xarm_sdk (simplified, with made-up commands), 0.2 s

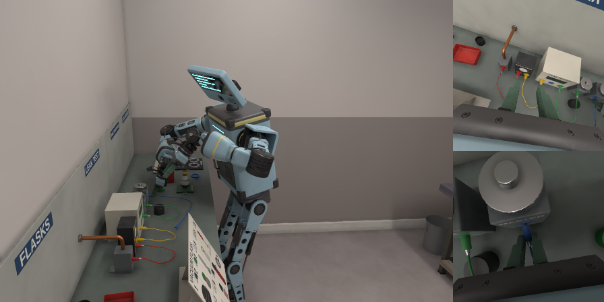R 448 -159 858, 40 -12 -91, -27 -96 1, 13. L 470 301 1174, 63 -10 -77, -17 -98 -1, 31. Base. Camera 779 1719 1776, -37 -87 -32, -93 38 2
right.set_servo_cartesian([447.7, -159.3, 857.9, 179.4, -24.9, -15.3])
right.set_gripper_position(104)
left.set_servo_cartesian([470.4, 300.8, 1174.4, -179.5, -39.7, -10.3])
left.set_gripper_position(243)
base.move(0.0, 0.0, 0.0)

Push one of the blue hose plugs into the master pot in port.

right.set_servo_cartesian([462.9, -165.6, 859.7, 179.2, -27.3, -15.6])
right.set_gripper_position(2)
left.set_servo_cartesian([472.2, 300.2, 1173.8, -179.4, -39.6, -10.3])
base.move(0.2, -0.1, 0.0)
